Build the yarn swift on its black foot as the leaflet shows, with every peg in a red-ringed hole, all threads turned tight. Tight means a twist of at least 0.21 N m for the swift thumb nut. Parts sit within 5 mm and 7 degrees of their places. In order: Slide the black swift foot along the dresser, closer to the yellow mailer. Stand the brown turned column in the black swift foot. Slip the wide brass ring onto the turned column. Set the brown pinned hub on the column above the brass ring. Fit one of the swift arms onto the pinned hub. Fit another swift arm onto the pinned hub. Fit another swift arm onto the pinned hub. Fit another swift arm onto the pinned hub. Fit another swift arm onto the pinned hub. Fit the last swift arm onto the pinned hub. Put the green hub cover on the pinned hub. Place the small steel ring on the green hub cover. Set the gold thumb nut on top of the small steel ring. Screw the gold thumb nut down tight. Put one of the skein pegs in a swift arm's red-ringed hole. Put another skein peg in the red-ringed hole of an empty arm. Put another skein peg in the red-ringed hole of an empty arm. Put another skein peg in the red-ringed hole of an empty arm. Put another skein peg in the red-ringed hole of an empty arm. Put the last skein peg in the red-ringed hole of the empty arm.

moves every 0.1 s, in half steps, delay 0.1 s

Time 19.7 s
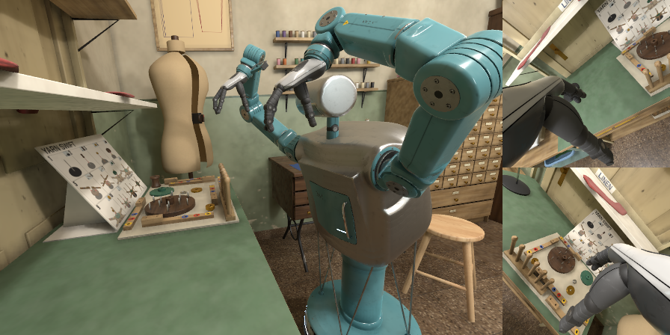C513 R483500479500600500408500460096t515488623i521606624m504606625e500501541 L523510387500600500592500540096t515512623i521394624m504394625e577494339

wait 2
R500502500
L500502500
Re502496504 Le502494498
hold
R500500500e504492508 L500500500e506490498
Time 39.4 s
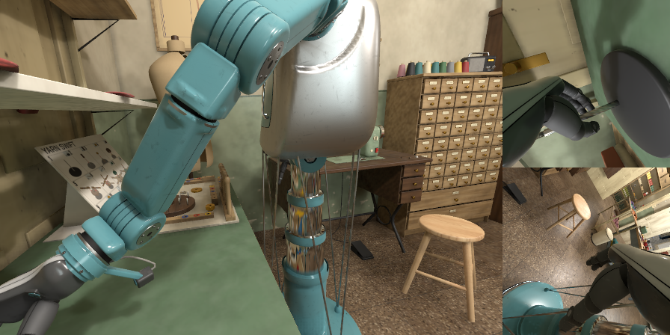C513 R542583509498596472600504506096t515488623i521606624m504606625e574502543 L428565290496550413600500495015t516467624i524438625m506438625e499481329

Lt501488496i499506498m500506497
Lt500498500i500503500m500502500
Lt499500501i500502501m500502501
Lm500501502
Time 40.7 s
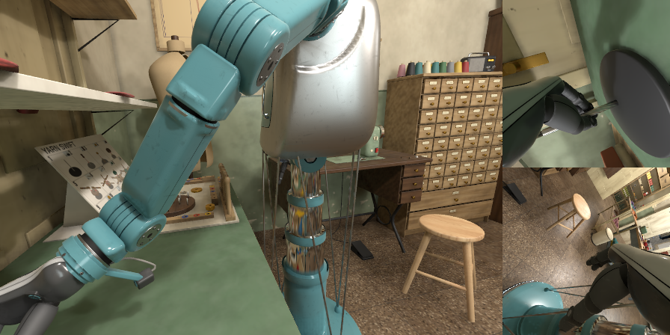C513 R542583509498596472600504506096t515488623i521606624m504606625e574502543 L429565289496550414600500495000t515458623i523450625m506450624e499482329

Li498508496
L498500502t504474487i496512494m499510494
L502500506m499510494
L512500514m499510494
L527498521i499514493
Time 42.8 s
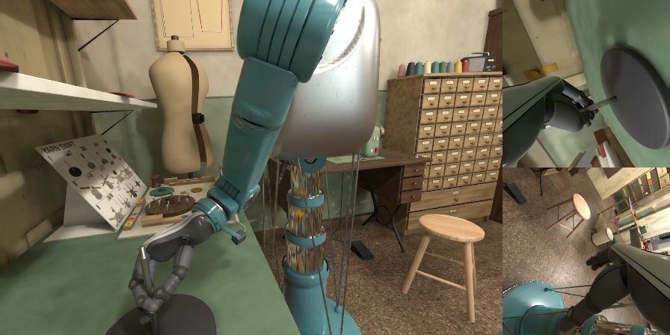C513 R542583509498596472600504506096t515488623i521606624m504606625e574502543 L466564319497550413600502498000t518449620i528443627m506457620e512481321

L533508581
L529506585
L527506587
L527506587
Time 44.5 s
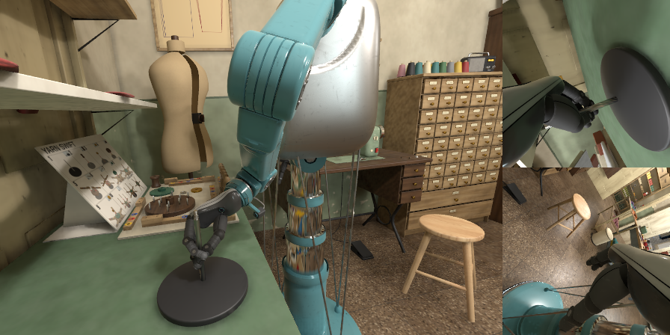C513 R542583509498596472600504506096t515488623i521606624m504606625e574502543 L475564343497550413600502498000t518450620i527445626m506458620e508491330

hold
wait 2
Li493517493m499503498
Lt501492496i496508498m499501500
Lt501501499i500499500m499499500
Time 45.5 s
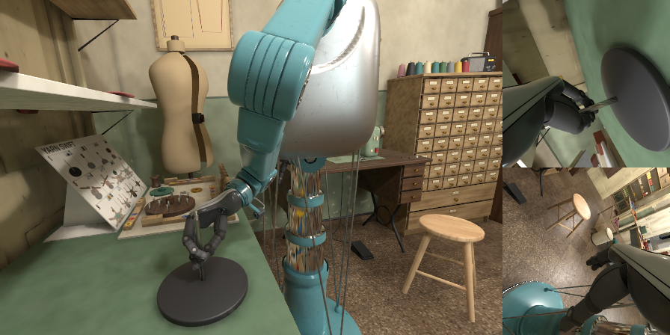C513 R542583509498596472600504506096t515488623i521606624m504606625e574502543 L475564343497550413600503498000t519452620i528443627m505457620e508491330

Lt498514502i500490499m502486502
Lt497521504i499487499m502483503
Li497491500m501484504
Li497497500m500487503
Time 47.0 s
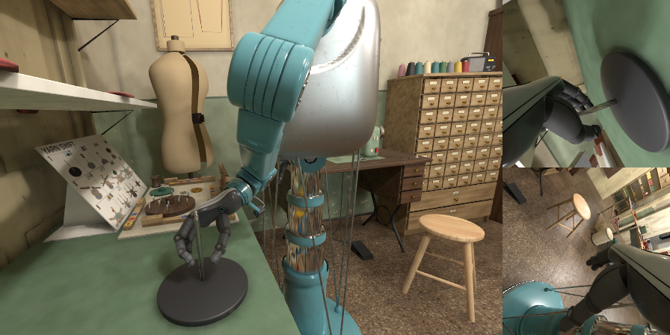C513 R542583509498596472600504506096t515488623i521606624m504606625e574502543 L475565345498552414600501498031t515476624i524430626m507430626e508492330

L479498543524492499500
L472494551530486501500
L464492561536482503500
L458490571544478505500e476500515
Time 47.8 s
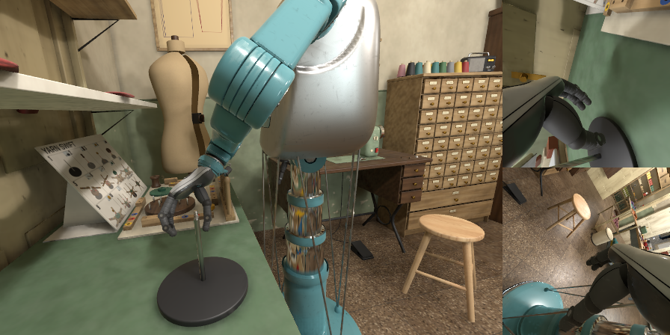C513 R542583509498596472600504506096t515488623i521606624m504606625e574502543 L461564373510589455597500523057t515489624i524418626m507417626e501493335

L431494544548476514500
L423496530549476516500e494492496
L415498521549476518500e496490494
L408498511547476523500e500494496
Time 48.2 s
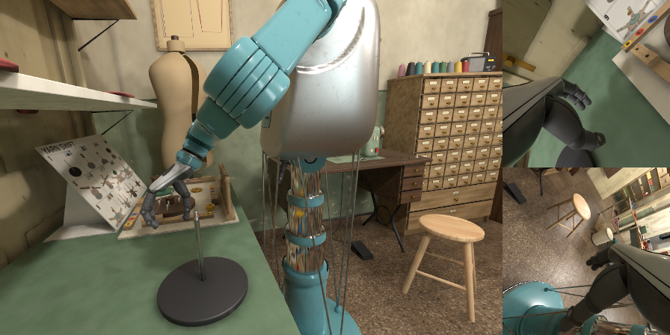C513 R542583509498596472600504506096t515488623i521606624m504606625e574502543 L443563384504600495591498542057t515489624i524418626m507417626e499492336

L408498503545478523500
L414498501541480523500
L424500500537482523500
L438502502529484519500
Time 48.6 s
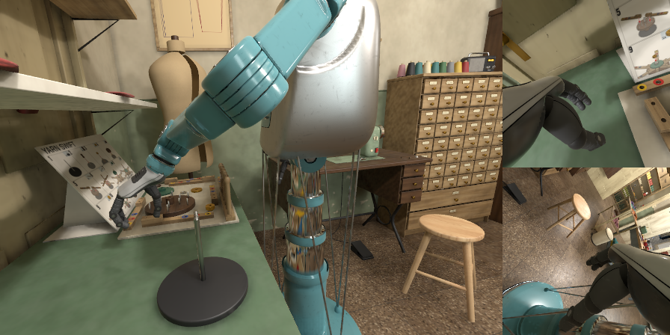C513 R542583509498596472600504506096t515488623i521606624m504606625e574502543 L426562386490597521584497554057t515489624i524418626m507417626e499492336

L452502502522488515500
L468500501514492512500
L482500501508494508500
L492500500
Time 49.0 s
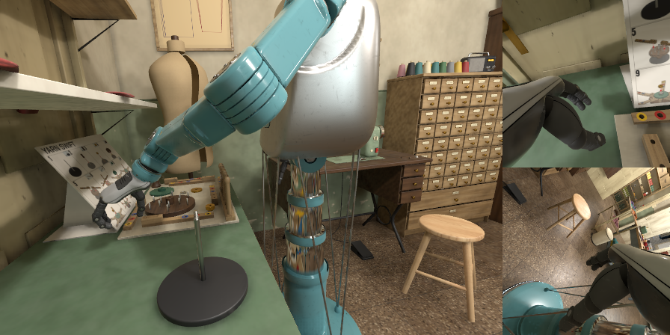C513 R542583509498596472600504506096t515488623i521606624m504606625e574502543 L416562387478591535580497560057t515489624i524418626m507417626e499495339

hold
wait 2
B500499499
B503494493
B507484483
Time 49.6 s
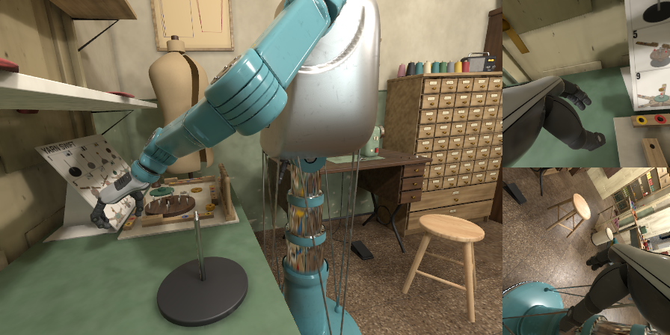C513 R542583510498596472600504505096t515488623i521606624m504606625e574502543 L416562387477591535580497560057t515489624i524418626m507417626e498495340

B512472470
B516461459
B518453451
B520447444
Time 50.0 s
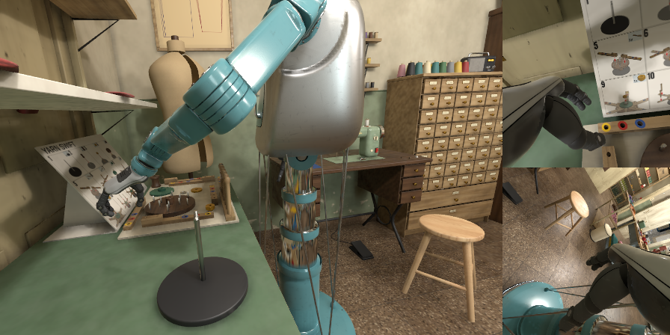C513 R543583520496596472600504497096t515488623i521606624m504606625e577502551 L406562409480591537585497553057t515489624i524418626m507417626e486495355

L500500500 B522443440
B522442439
B521444441
B520448445
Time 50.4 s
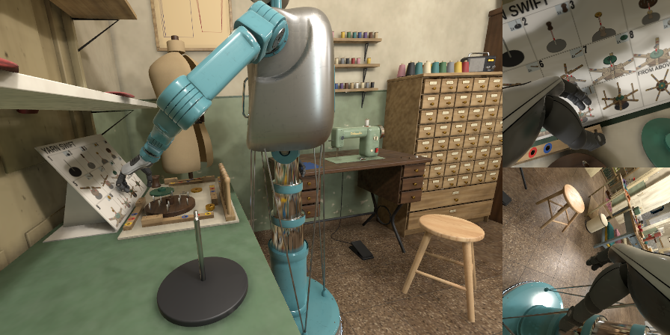C513 R547583545491596473598504479096t515488623i521606624m504606625e587502568 L393563460487591539593497537057t515489624i524418626m507417626e461495392

B518455451
B515463460
B511473471
B506484483
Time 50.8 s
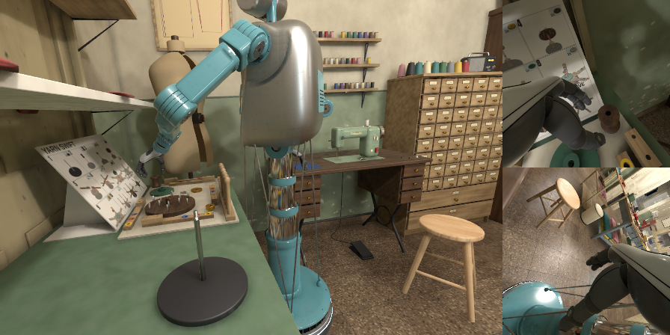C513 R554583564487596475593504464096t515488623i521606624m504606625e597502581 L389562504493591541597497523057t515489624i524418626m507417626e446495426

hold
hold
hold
hold
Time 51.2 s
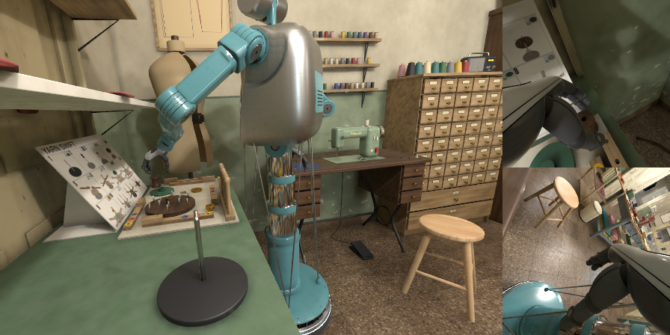C513 R557583567486596476592504462096t515488623i521606624m504606625e600502583 L389562512494591541598497520057t515489624i524418626m507417626e444495433

hold
hold
hold
L492496494500500502500
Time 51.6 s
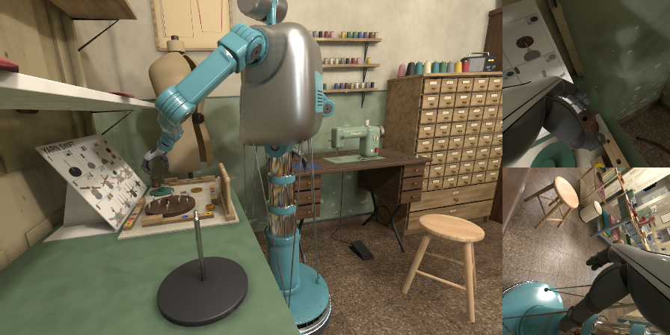C513 R556583567486596475592504462096t515488623i521606624m504606625e600502583 L389562512494591541598497520057t515489624i524418626m507417626e444495433

L486494488500498504500
L481492485
L484494487500498502500
L490494492500498502500
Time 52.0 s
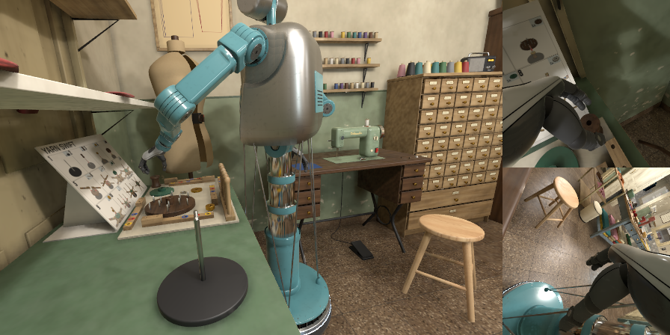C513 R556583567486596476592504462096t515488623i521606624m504606625e600502583 L386561510492591541598499520057t515489624i524418626m507417626e443495432

L496498496
hold
L500500500
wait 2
L502508500
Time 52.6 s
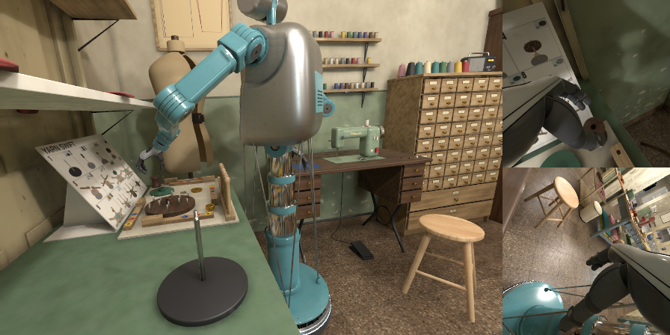C513 R556583567486596476592504462096t515488623i521606624m504606625e600502583 L385561509491591541598500521057t515489624i524418626m507417626e443494431

L502518500
L502532500
L502544498t500496500i500502500m500503500
L502548498t500491500i500508500m500509500
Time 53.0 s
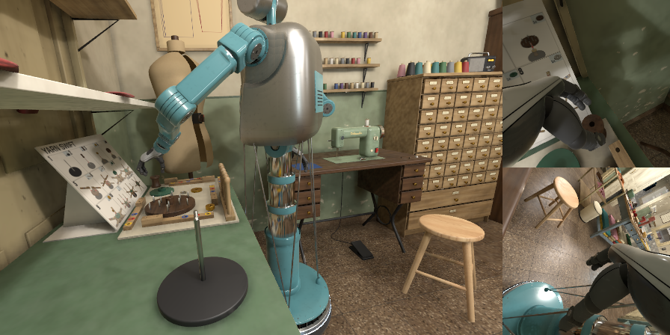C513 R556583567486596476592504462096t515488623i521606624m504606625e600502583 L385564509491591541598500521057t515489624i524418626m507417626e444496433

L502544500t500497500i500505500m500505500
L500534500t500494499m500503499
L500522500t500499500i500503500m500503500
Lt500496501i500506500m500505500
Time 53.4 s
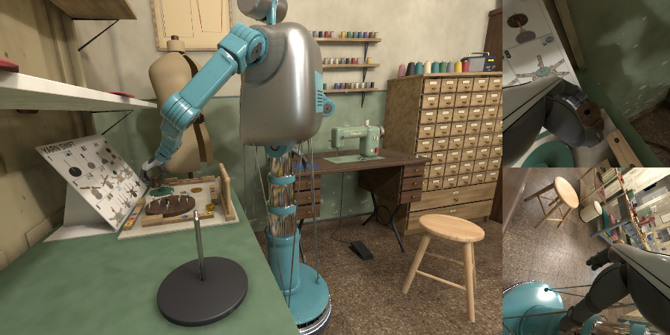C513 R556583567486596476592504462096t515488623i521606624m504606625e600502583 L385574509491591541598500521044t515482624i524423626m507424625e447500436

L500502500
Lt500496500m500503500
Lt500495500i500506500m500505500
Lt500495500i500506500m500505500
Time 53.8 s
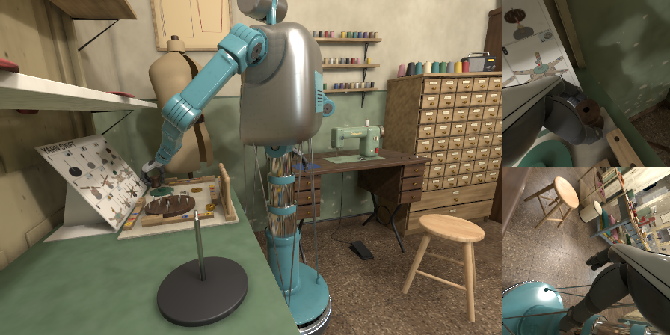C513 R556583567486596476592504462096t515488623i521606624m504606625e600502583 L385575509491591541598500521035t515479625i524429626m507429625e447500436

Lt500495500i500506500m500505500
Lt500498500i500507500m500501500
Lt500495499i500503499m500502499
Lt501487497i499506498m499506498
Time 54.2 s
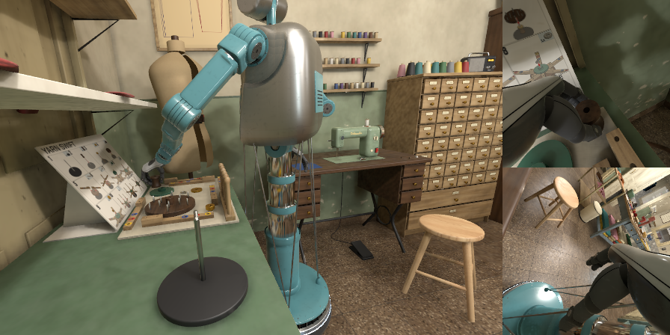C513 R556583567486596476592504462096t515488623i521606624m504606625e600502583 L385574509491591541598500521028t516476625i524435626m507432626e447500436

Lt501481495i498508497m499508497
Lt501485496i499507498m500506498
Lt501485496i499508498m500507498
hold
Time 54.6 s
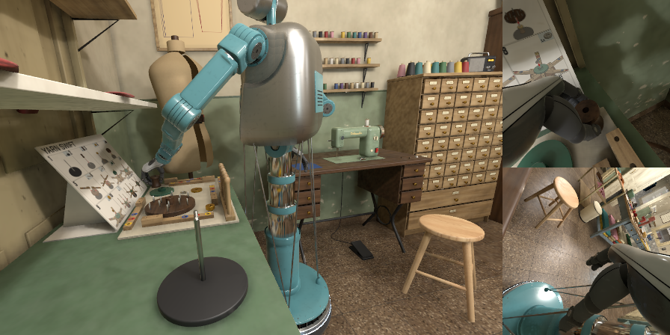C513 R556583567486596476592504462096t515488623i521606624m504606625e600502583 L385574509491591541598500521025t515474624i524435626m506433625e447500436

hold
L500492500
L500484500e492488492
L500470500
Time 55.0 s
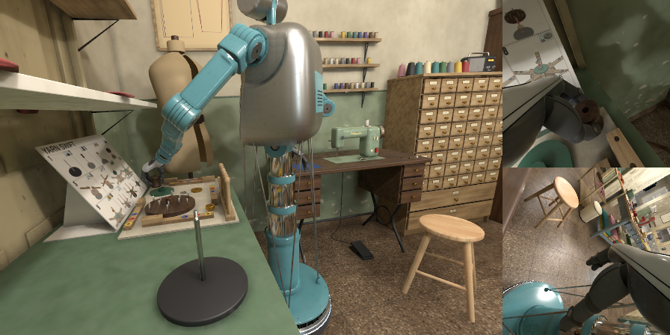C513 R556583567486596476592504462096t515488623i521606624m504606625e600502583 L385573509491591541598500521025t515474624i524435626m506433625e446499436

L500462500
L500466500
L500478500
L500488500
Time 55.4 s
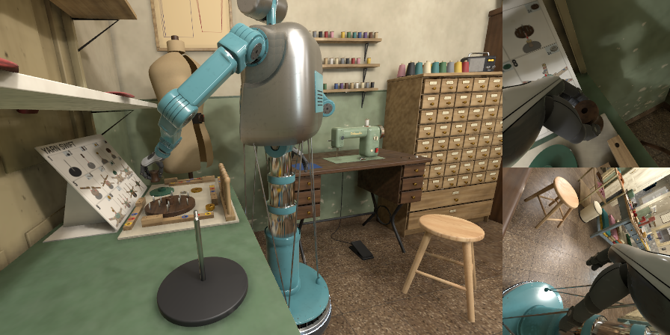C513 R556583567486596476592504462096t515488623i521606624m504606625e600502583 L386567509491591541598500521024t515474624i524436626m506433625e445497433

hold
hold
hold
B496502504
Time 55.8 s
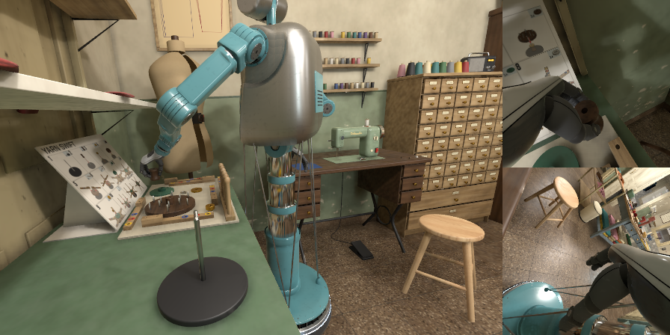C513 R556583567486596476592504462096t515488623i521606624m504606625e600502583 L385566509491591541598500521024t515474624i524436626m506433625e445497433

B485507516
B471514532
L504498494502500502500 B460519544
L504498494 B454521549
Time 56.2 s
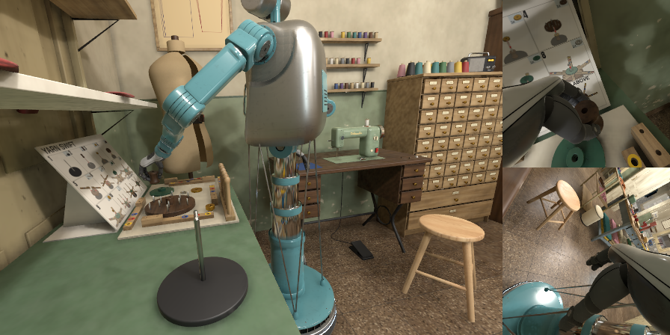C513 R559583560488596474595504470096t515488623i521606624m504606625e601502580 L394566487488591540595500530024t515474624i524436626m506433625e460497416

B456520547
Lt503486497m500508497 B465516539
B478510525
hold
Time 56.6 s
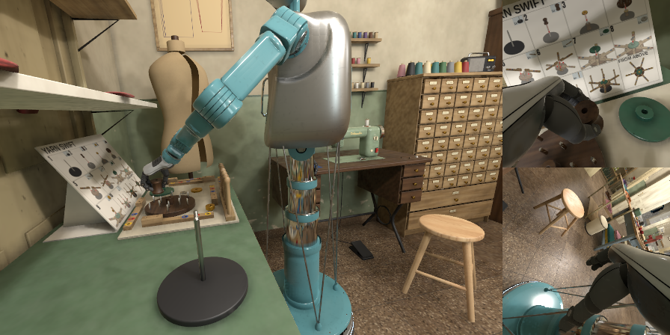C513 R565583550491596473598504481096t515488623i521606624m504606625e603502575 L409566458482590539591500540024t516474624i524436626m507433625e480497398

hold
B500500500
Le512512504
Le526530507
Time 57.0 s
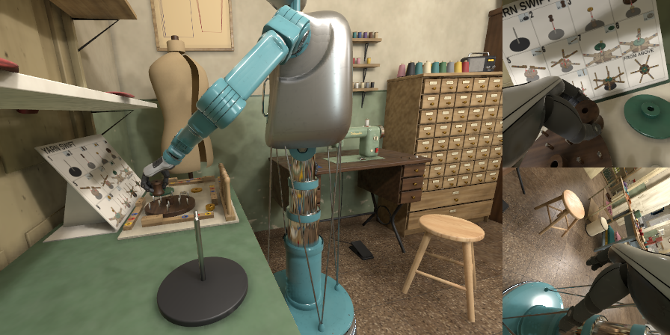C513 R565583550491596473598504482096t515488623i521606624m504606625e604502575 L409566458482591539591500541024t516474624i524436626m507434625e484497395

Le536540513
Le541542519
L500500502e541542523
Le541542529
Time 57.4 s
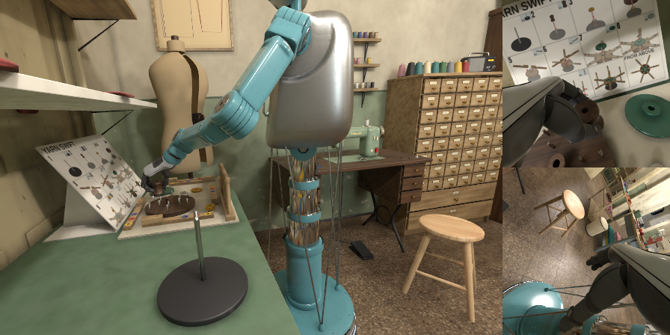C513 R565583550491596473598504482096t515488623i521606624m504606625e604502574 L410566457483590539591500541024t516474624i524436626m507434625e491504397

Le541542533
Le541540539
Le539538545
Lt500486497e540534551
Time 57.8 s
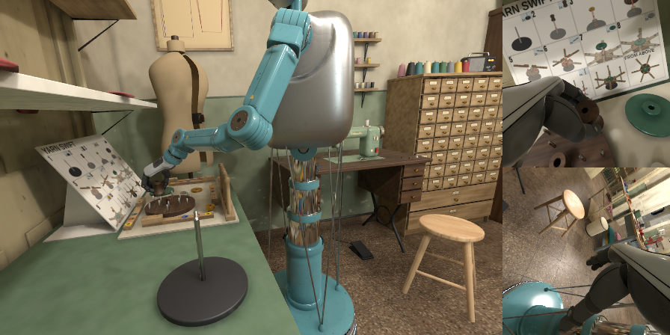C513 R565583550491596473598504482096t515488623i521606624m504606625e604502574 L410566457483590539591500541024t516474624i524436626m507434625e499513404

L500500500e538532557
Le534528561
Le528520555
L500500500
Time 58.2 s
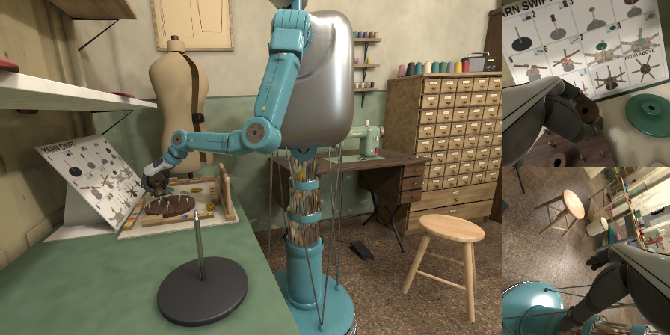C513 R565583550491596473598504482096t515488623i521606624m504606625e604502574 L410566457483590539591500541024t515474625i524436625m507434625e507519415

hold
hold
hold
hold
L502486498
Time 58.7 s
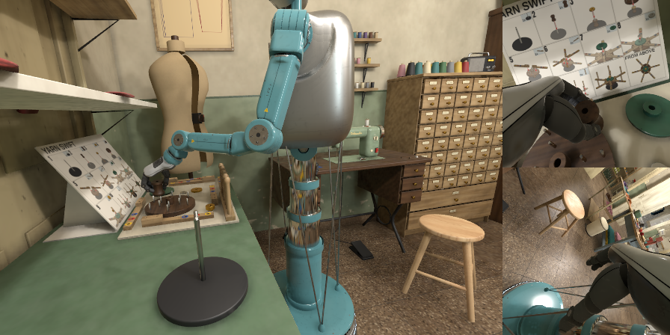C513 R565583550491596473598504482096t515488623i521606624m504606625e604502574 L410566457482590539591500541024t515474625i524436625m507434625e509520419

L506474492500500502500
L515464476
L527460455500502500500
L538458435500504498500t502486496
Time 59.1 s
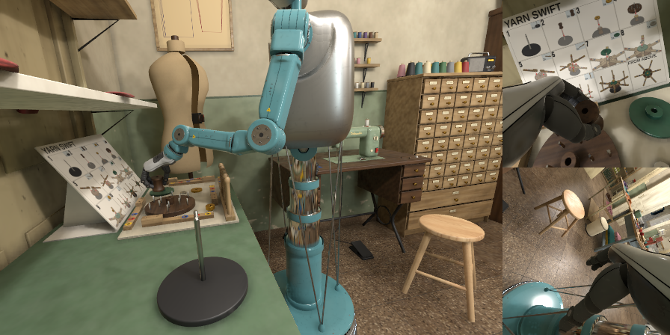C513 R565583550491596473598504482096t515488623i521606624m504606625e604502574 L412560453482590539591501541024t515474625i524436625m507434625e510520416

L545456419500506498500t502484495i498508497m499508497
L549456412500506500500t503482495i498509497m499509497
L549458410500506500500t503480494i498510497m499510496
L549458410500506498500
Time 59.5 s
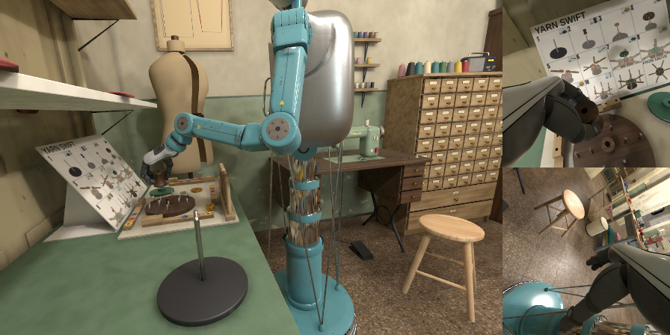C513 R565583550491596473598504482096t515488623i521606624m504606625e604502574 L422551436483591539593501538024t516474624i523436625m506434625e519517401

L549458410500506498500t502480494
L549460410
L551462410500504498500
L551466408500506498500
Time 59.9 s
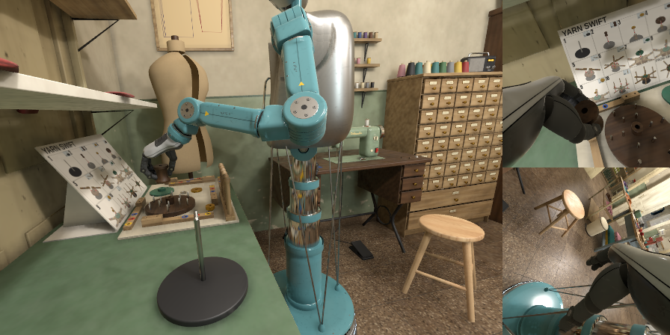C513 R565583550491596473598504482096t515488623i521606624m504606625e604502574 L433542417485591540594500535023t516474624i523436625m506434625e530508384

L551468408500506500500
L551472406498506500500
L553476406498506498500
L553482404500504498500
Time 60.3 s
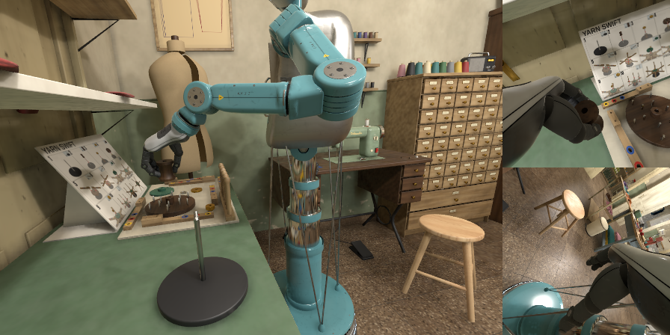C513 R565583550491596473598504482096t515488623i521606624m504606625e604502574 L445535395488591540596500530023t516474624i523436625m506434625e546490370

L553486404500504500500e554460492
L553490404498506500500e548488510
L553492404498506498500t501481495e537510521
L555494404500504498500e527516521
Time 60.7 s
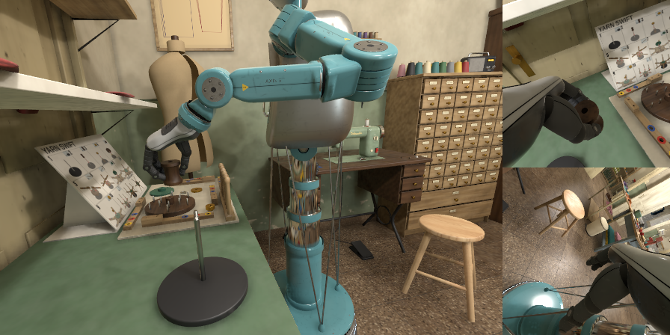C513 R565583550491596473598504482096t515488623i521606624m504606625e604502574 L455532377489591539596500527023t516474624i523436625m506434625e555485370

L555496404500506498500e518504511
L553496404
L551498408498506500500
L544500423
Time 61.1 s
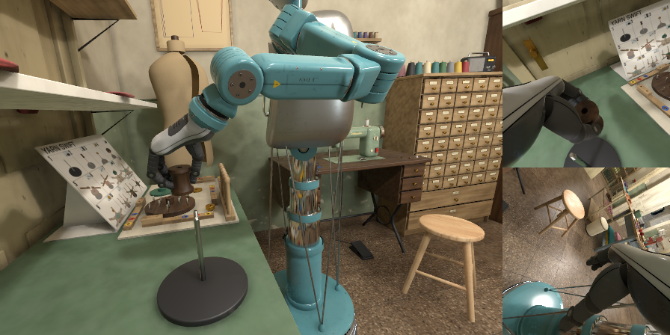C513 R565583550491596473598504482096t515488623i521606624m504606625e604502574 L467531356491591540597500523024t516474624i523437625m506434625e559487372

L534504439498504498500
L521512463
L508520486
L502516496t500483495i499508497m500508497
